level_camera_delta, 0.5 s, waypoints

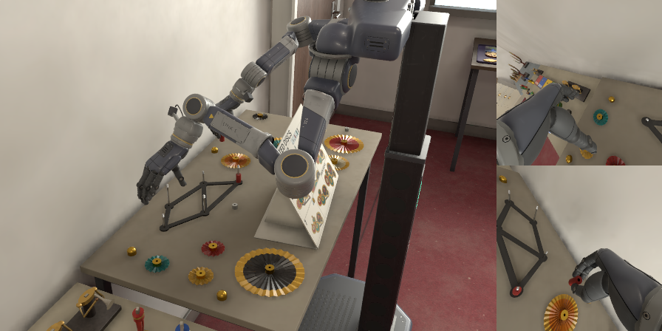R -92 786 1568, 0 100 0, -100 0 -9, 9, tips 14 33 124, 23 58 125, 6 57 125, -10 43 56, -22 42 51. L -223 714 1100, 0 100 0, 83 0 56, 96, tips 15 12 123, 21 -106 124, 4 -106 125, -13 -107 122, -28 -104 102. Base. Camera 1735, 0 50 86, 100 0 0

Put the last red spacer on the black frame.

R501503470500495500491t502510497i499495498m500497499r500500500l500500500 L500500500 B500500500
